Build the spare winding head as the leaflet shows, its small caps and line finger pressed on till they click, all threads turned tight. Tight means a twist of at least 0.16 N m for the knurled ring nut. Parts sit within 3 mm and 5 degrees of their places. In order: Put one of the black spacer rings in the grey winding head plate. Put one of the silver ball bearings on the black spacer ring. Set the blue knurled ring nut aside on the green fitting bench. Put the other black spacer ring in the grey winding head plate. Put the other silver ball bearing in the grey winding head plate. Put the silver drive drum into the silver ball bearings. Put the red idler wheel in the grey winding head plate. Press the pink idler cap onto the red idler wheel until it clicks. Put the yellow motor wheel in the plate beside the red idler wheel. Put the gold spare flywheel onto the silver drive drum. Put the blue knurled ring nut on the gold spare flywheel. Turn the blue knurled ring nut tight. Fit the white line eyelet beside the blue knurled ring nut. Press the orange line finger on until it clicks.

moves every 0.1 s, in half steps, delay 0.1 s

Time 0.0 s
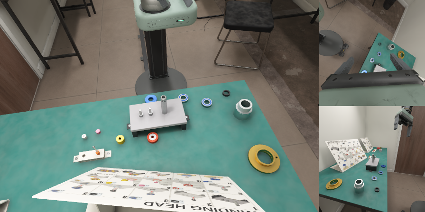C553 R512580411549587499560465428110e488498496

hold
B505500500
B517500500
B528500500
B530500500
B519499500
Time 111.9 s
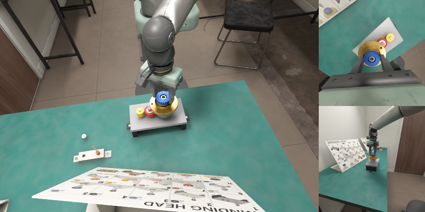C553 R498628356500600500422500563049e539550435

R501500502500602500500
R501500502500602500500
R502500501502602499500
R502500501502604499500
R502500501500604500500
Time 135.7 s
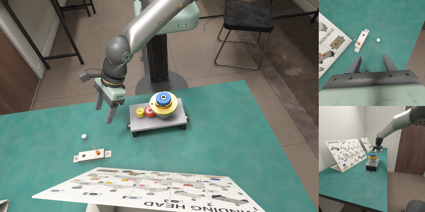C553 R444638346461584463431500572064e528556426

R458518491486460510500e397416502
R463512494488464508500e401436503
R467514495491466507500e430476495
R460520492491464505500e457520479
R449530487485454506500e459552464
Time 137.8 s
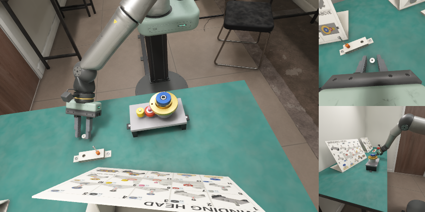C553 R424658338486571431402500520030e496563415

hold
R500500500500500500470
hold
hold
hold
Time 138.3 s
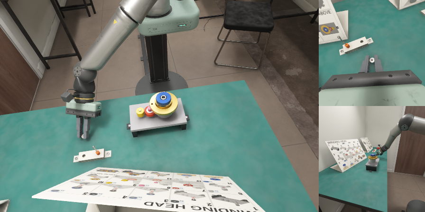C553 R424658338486571431402500520014e496563415

R504490501
R511472503
R531454506
R559442511
R580440517500496500500
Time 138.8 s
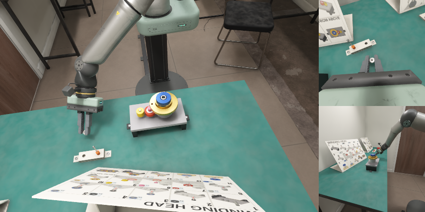C553 R434647340487571430402500519014e502554419

R588444519500492500500
R590448519500488500500e557444542
R595448519500486500500e555446547
R595450519502484499500e547444551
R593450520502484499500
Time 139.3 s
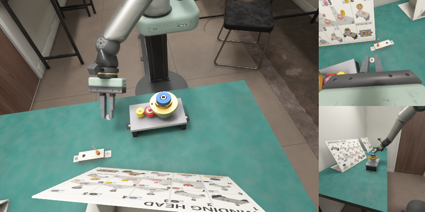C553 R457634345494571429400500508014e517538431

R595450519500484500500
R595450519500484500500
R595450519500484500500
R595450519500486500500
R595460521500486500500
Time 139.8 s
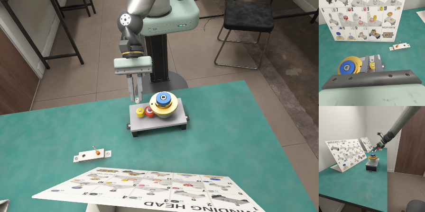C553 R483620351504570429400500494014e525523449

R593474520502488499500e523472552
R573496515502490499500
R540518508500494500500
R513524503
hold
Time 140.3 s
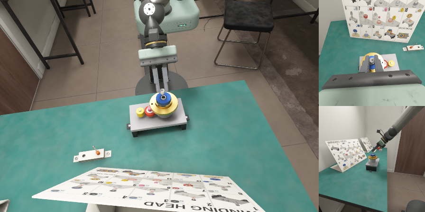C553 R499620354509571430401500486014e531521455

R500502500
hold
hold
R498506501
R498510501
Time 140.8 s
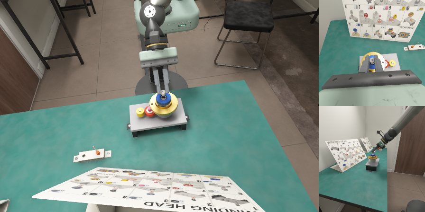C553 R499621354510571430401500486014e531522455

R499512498
R500510500
R500510500
R500510500
R500514500
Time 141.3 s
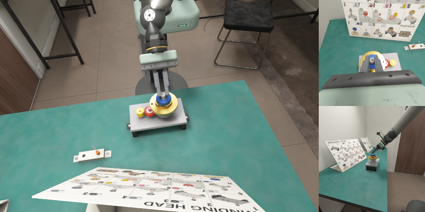C553 R499623354510570430401500486014e532524453

R498514501
R499514502
R499518502
R499520502
hold
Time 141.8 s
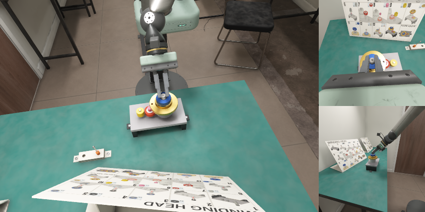C553 R499624354510569429401500486014e533525452

R498514501
R498508501
R498502501
R499498502
hold
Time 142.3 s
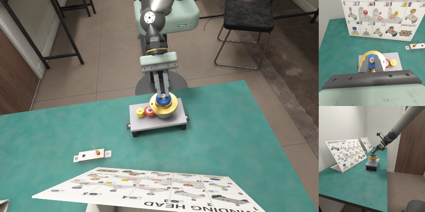C553 R499624354510571430401500486014e532524452

R499496502
hold
hold
R500500500
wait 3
R500500500500500500516
hold
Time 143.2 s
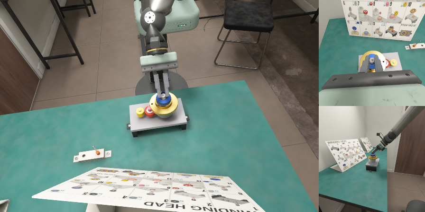C553 R499624354510571430401500486016e532524452

hold
hold
R498494499
R489482497
R472478487502500499500
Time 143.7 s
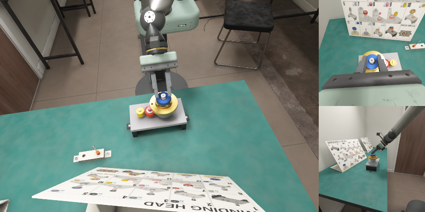C553 R497622353510571430401500486030e531523453

R444490472506506500500
R424508459513510501500
R417518455517512502500e468534445
R415524455517516502500e477546440
R417528456519516501500e479556439
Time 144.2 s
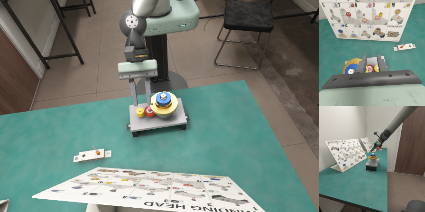C553 R476625342502580440400500497030e522529441

R415528457519516501500
R417528456518516499500
R419528456518518499500
R417530456518516499500
R422530457516514498500
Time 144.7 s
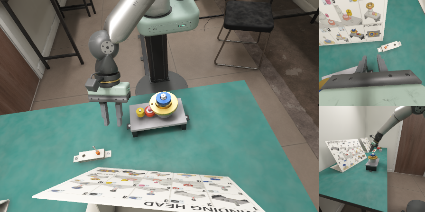C553 R455632331495589455401500511030e512549424

R425530461514514498500
R439530467510510499500
R461526478506506498500
R480518489
R493508496500502500500
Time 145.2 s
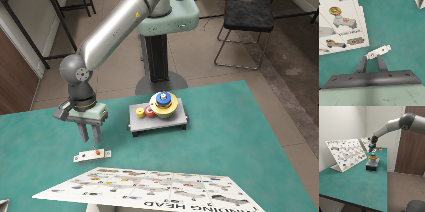C553 R441640324493593463402500519030e498563415

R499502498
hold
hold
R501522496500500500496
R501546489
R499564488
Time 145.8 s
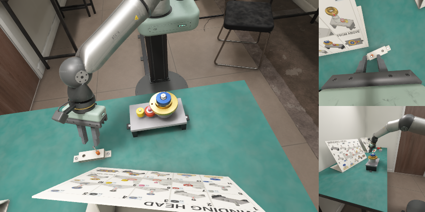C553 R441645322493593464402500520026e497567414

R499566490
R498552492
R498530494
R499512498
R500504500
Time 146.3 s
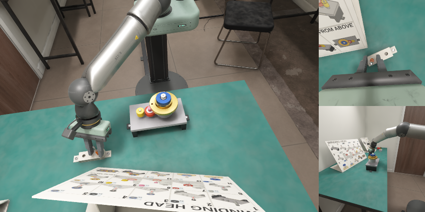C553 R441656320493593464402500520026e495575412

hold
hold
R500500500500500500474
hold
hold
hold
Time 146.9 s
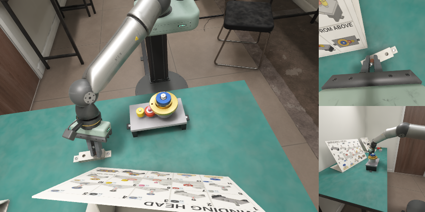C553 R441656320493593463402500520010e495575412

R500490500
R500474500
R513456509500504500500
R536444525500514500500
R554440537500522500500
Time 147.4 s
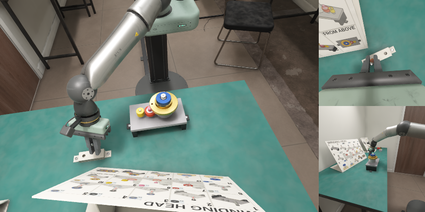C553 R443649322492593463403500523010e501568414

R560446544500530500500
R562456543502534501500
R562462543502534501500
R557464542502536499500
R557466542500536500500
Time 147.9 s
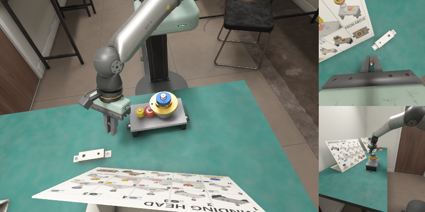C553 R461635335481593468415501553010e524557424

R557466540501534502500e577500537
R557466540502534501500
R559466542502536499500
R562466543500536500500
R562468545500532500500
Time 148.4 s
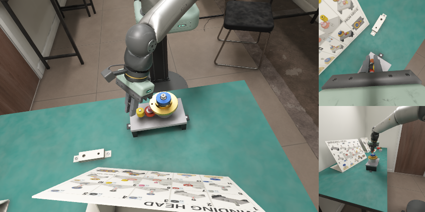C553 R477625346471593476437501578010e544557435

R562470545502530499500
R554478537502524501500
R536494525502516501500
R518502514
R505502505500502500500
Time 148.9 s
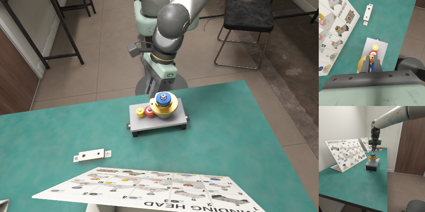C553 R489621355467593482453500588010e554558443

hold
hold
R492514494
R485526490
R487530491
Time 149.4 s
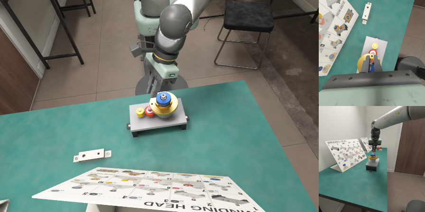C553 R488623354467593482453500588010e553559442

R493528496
R498522499
R500514500
R500512500
R500514500
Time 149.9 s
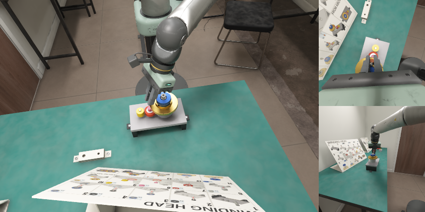C553 R487630353467593482453500588010e553562440

R500516500
R500516500
R500520500
R500524500
R500524500
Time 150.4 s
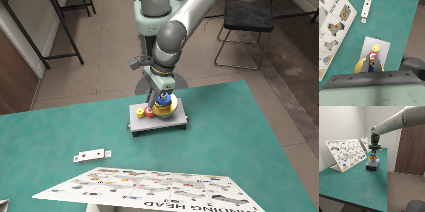C553 R487631353467592481453501588010e553562440

hold
R502518501
R502508501
R502502501
R501496502
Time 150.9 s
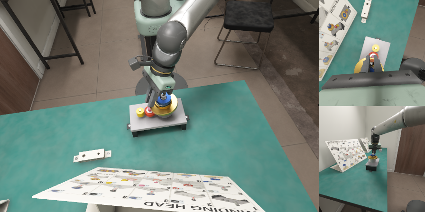C553 R487631353467592482453500588010e553562440

R501496502
hold
hold
R500498500502500499516
hold
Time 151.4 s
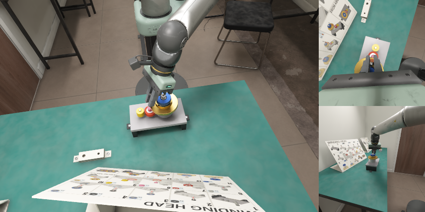C553 R487631353467593482453500588019e553562440

R500498500499500498500
hold
R503490503500500500500
R510472506
R517450510499492502500
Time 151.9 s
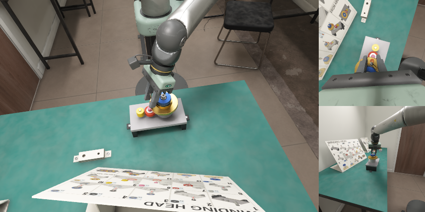C553 R488628354467593482453500588026e553560441

R523430514496478507500
R522422521494468508500e526450557
R520426526494466508500e521446561
R513432532492466508500
R509438539492464508500
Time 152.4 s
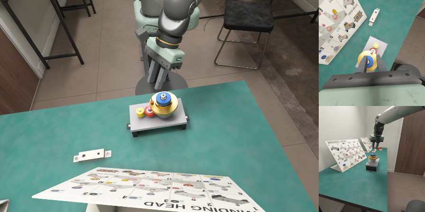C553 R493608360468589468430501572026e558546457

R499448548492466508500
R488460555492466508500
R482468563491466507500
R477474569491468505500
R479486560493474504500
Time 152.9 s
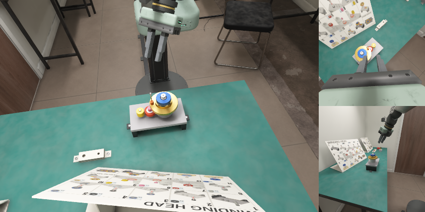C553 R491598374475584452412501548026e552523478

R485502544497484503500
R492510523499492502500
hold
hold
R502500499500500500500
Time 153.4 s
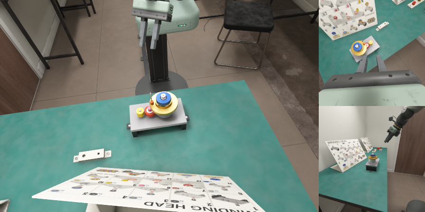C553 R488598383478582447407500537026e546517484

R500500500
hold
hold
hold
hold
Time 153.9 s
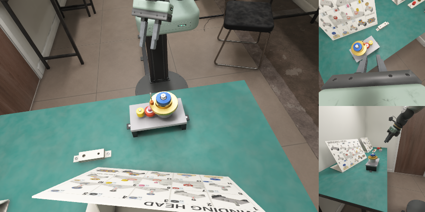C553 R488598383479582447407500537026e546516485

hold
hold
hold
hold
hold
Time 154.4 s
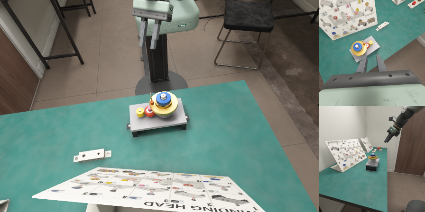C553 R488598382479582447407500537026e546516485

done
